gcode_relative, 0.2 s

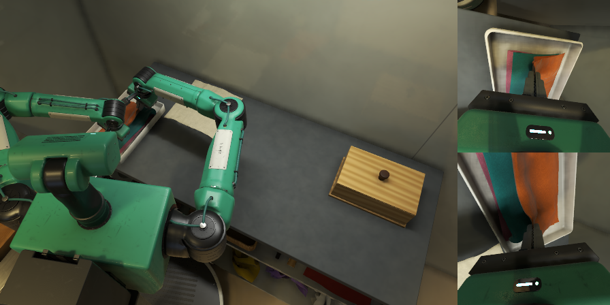R 658 157 61, 13 36 -92, 32 86 38, 2. L 497 217 56, 14 35 -93, 33 87 37, 2. Base. Camera -203 -361 1132, 54 9 -84, 16 -99 -1

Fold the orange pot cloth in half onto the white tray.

T1 G91 G1 X-3.7 Y-9.8 Z-7.2 A0.0 B0.0 C0.0 S2.6
T2 G91 G1 X-3.7 Y-11.1 Z-8.3 A-0.4 B0.3 C0.0 S2.2
